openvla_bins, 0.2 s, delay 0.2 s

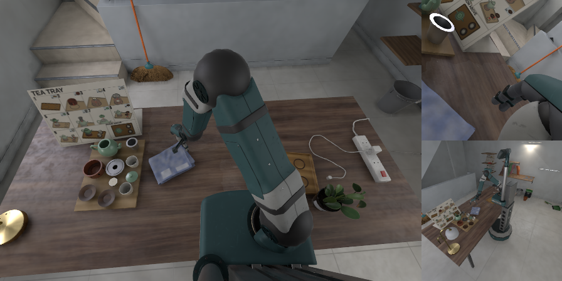R -149 0 872, -1 50 87, -62 -69 39, 96, tips 16 -12 123, 21 106 124, 4 107 125. Base. Head 0 60. Camera 848, 0 -50 -87

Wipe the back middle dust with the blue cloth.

114 147 119 129 120 118 255 128 128 128 128 128 128 128 128 128 128 128 128 128 128
